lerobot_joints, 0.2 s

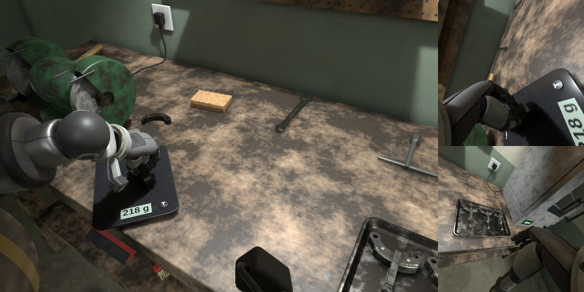R joints 136 18 -89 125 -105 96 -74, 519 47 215, 0 0 -100, 100 0 0, 81, tips 13 -10 103, 18 89 104, 3 90 105, -11 90 102, -24 88 86. L joints -41 38 67 142 35 -79 27, 313 537 60, -20 32 -93, -84 -54 0, 14, tips 12 -26 105, 20 -52 105, 6 -52 106, -8 -35 52, -18 -34 47. Torso joints 162. Camera 400 34 497, 12 77 -63, 98 -19 -5
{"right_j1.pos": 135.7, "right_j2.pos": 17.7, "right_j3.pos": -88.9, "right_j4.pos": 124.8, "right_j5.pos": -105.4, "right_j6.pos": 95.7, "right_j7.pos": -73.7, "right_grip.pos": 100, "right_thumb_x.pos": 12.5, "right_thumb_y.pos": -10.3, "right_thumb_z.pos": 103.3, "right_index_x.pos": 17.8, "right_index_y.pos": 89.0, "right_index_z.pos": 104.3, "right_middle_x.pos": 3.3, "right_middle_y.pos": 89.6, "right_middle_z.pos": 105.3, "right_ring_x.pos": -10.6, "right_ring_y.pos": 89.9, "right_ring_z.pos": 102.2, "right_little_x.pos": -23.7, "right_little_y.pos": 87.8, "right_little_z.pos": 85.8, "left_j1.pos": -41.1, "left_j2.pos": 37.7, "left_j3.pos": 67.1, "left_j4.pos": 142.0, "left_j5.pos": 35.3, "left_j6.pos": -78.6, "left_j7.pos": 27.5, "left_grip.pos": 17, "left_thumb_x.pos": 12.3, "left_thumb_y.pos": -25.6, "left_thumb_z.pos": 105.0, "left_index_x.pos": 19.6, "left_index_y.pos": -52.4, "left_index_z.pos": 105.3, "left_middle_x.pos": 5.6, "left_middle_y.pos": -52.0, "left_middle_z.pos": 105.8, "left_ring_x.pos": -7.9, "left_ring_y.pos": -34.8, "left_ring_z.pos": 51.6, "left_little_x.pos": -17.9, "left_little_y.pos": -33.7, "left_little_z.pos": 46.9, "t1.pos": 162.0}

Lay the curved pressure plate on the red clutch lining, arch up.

{"right_j1.pos": 135.7, "right_j2.pos": 17.7, "right_j3.pos": -88.9, "right_j4.pos": 124.8, "right_j5.pos": -105.4, "right_j6.pos": 95.7, "right_j7.pos": -73.7, "right_grip.pos": 100, "right_thumb_x.pos": 12.5, "right_thumb_y.pos": -10.3, "right_thumb_z.pos": 103.3, "right_index_x.pos": 17.8, "right_index_y.pos": 89.0, "right_index_z.pos": 104.3, "right_middle_x.pos": 3.3, "right_middle_y.pos": 89.6, "right_middle_z.pos": 105.3, "right_ring_x.pos": -10.6, "right_ring_y.pos": 89.9, "right_ring_z.pos": 102.2, "right_little_x.pos": -23.7, "right_little_y.pos": 87.8, "right_little_z.pos": 85.8, "left_j1.pos": -41.2, "left_j2.pos": 37.7, "left_j3.pos": 67.0, "left_j4.pos": 142.0, "left_j5.pos": 35.3, "left_j6.pos": -78.6, "left_j7.pos": 27.5, "left_grip.pos": 0, "left_thumb_x.pos": 12.9, "left_thumb_y.pos": -29.8, "left_thumb_z.pos": 104.3, "left_index_x.pos": 19.3, "left_index_y.pos": -50.5, "left_index_z.pos": 104.8, "left_middle_x.pos": 5.4, "left_middle_y.pos": -50.1, "left_middle_z.pos": 105.1, "left_ring_x.pos": -8.0, "left_ring_y.pos": -34.4, "left_ring_z.pos": 52.2, "left_little_x.pos": -17.7, "left_little_y.pos": -33.8, "left_little_z.pos": 46.9, "t1.pos": 162.0}
